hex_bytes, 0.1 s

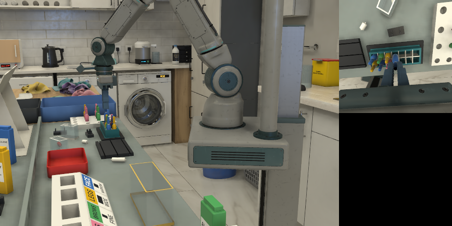R -247 264 1347, 0 100 0, -30 -1 95, 7. Base. Camera 381, 0 21 98, 100 1 0

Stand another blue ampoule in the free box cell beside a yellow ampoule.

8037FD811800800800F53800800800
